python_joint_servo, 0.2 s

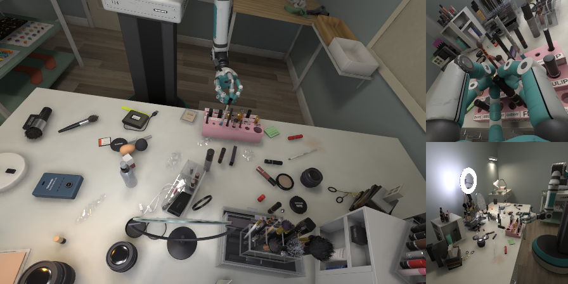R joints -71 64 109 -122 76 -6, 440 469 131, 95 25 -16, -16 -4 -99, 21, tips 0 -17 143, 14 -5 142, 14 13 144, -14 13 144, -14 -5 142. Torso joints 720. Base. Camera 1072 356 661, -60 8 -80, -6 99 14
arm.servo_j([-1.238, 1.110, 1.895, -2.137, 1.333, -0.112])
arm.gripper.move(0.021)
arm.move_thumb(0.000, -0.017, 0.143)
arm.move_index(0.014, -0.005, 0.142)
arm.move_middle(0.014, 0.013, 0.144)
arm.move_ring(-0.014, 0.013, 0.144)
arm.move_little(-0.014, -0.005, 0.142)
torso.move(0.720)
base.move(0.000, 0.000, 0.000)

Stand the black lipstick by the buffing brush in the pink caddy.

arm.servo_j([-1.240, 1.151, 1.807, -2.132, 1.311, -0.155])
arm.gripper.move(0.006)
arm.move_index(0.013, -0.004, 0.141)
arm.move_middle(0.008, 0.011, 0.141)
arm.move_ring(-0.008, 0.011, 0.141)
arm.move_little(-0.014, -0.005, 0.141)
